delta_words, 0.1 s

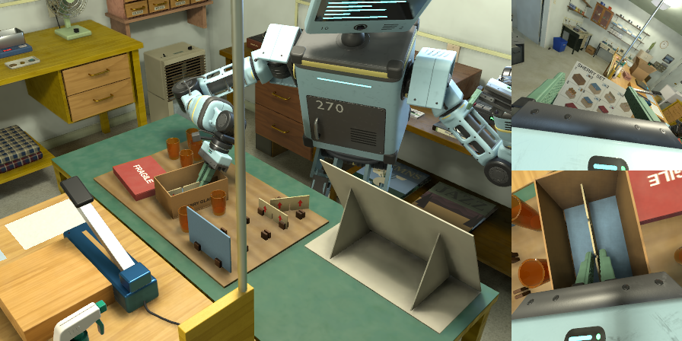R -169 911 1378, -45 85 -28, -53 0 85, 12. L 581 581 1178, -58 11 -81, -80 -24 55, 110. Base. Camera 966, 0 53 85, 100 0 0

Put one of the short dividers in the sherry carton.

R up 26
